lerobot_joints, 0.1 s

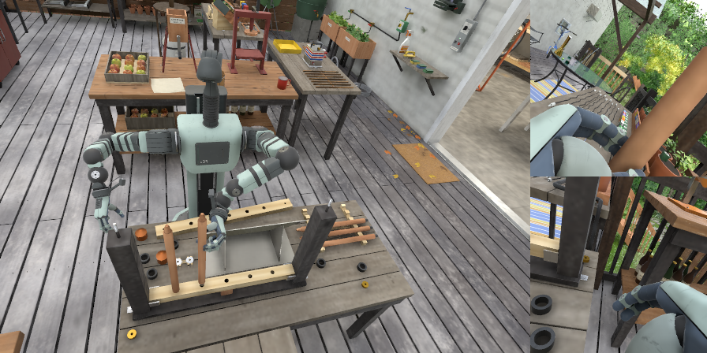R joints 123 135 77 137 68 4 -54, 301 -401 821, 21 45 -87, 91 -42 0, 65, tips 13 0 104, 20 78 105, 5 78 105, -8 34 55. L joints 114 11 63 108 21 69 50, 579 -92 1017, 57 -82 -1, -82 -57 -1, 20, tips 13 -23 104, 19 -56 105, 5 -56 105, -9 -36 47. Torso joints 610. Base. Camera 1093 -147 1814, -67 29 -68, 26 95 15
{"right_j1.pos": 122.9, "right_j2.pos": 135.5, "right_j3.pos": 76.8, "right_j4.pos": 137.2, "right_j5.pos": 68.1, "right_j6.pos": 3.7, "right_j7.pos": -54.0, "right_grip.pos": 81, "right_thumb_x.pos": 12.8, "right_thumb_y.pos": 0.4, "right_thumb_z.pos": 104.4, "right_index_x.pos": 20.1, "right_index_y.pos": 78.4, "right_index_z.pos": 105.4, "right_middle_x.pos": 4.8, "right_middle_y.pos": 77.9, "right_middle_z.pos": 105.3, "right_ring_x.pos": -8.2, "right_ring_y.pos": 33.8, "right_ring_z.pos": 55.0, "left_j1.pos": 114.0, "left_j2.pos": 11.5, "left_j3.pos": 62.8, "left_j4.pos": 107.6, "left_j5.pos": 20.6, "left_j6.pos": 69.2, "left_j7.pos": 49.7, "left_grip.pos": 24, "left_thumb_x.pos": 12.6, "left_thumb_y.pos": -23.4, "left_thumb_z.pos": 104.0, "left_index_x.pos": 19.3, "left_index_y.pos": -55.7, "left_index_z.pos": 104.8, "left_middle_x.pos": 5.2, "left_middle_y.pos": -55.6, "left_middle_z.pos": 105.0, "left_ring_x.pos": -9.0, "left_ring_y.pos": -36.1, "left_ring_z.pos": 46.7, "t1.pos": 609.5, "forward.pos": 0.0, "left.pos": 0.0, "turn_left.pos": 0.0}

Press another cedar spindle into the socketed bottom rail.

{"right_j1.pos": 122.9, "right_j2.pos": 135.5, "right_j3.pos": 76.8, "right_j4.pos": 137.2, "right_j5.pos": 68.1, "right_j6.pos": 3.7, "right_j7.pos": -54.0, "right_grip.pos": 81, "right_thumb_x.pos": 12.9, "right_thumb_y.pos": 0.7, "right_thumb_z.pos": 104.4, "right_index_x.pos": 20.0, "right_index_y.pos": 78.7, "right_index_z.pos": 105.4, "right_middle_x.pos": 4.8, "right_middle_y.pos": 78.1, "right_middle_z.pos": 105.3, "right_ring_x.pos": -8.2, "right_ring_y.pos": 33.8, "right_ring_z.pos": 55.1, "left_j1.pos": 114.0, "left_j2.pos": 11.5, "left_j3.pos": 62.8, "left_j4.pos": 107.5, "left_j5.pos": 20.6, "left_j6.pos": 69.2, "left_j7.pos": 49.7, "left_grip.pos": 6, "left_thumb_x.pos": 15.9, "left_thumb_y.pos": -49.5, "left_thumb_z.pos": 94.0, "left_index_x.pos": 17.9, "left_index_y.pos": -42.7, "left_index_z.pos": 100.2, "left_middle_x.pos": 4.9, "left_middle_y.pos": -42.6, "left_middle_z.pos": 99.6, "left_ring_x.pos": -9.0, "left_ring_y.pos": -36.1, "left_ring_z.pos": 46.6, "t1.pos": 609.6, "forward.pos": -0.2, "left.pos": 0.2, "turn_left.pos": 0.0}
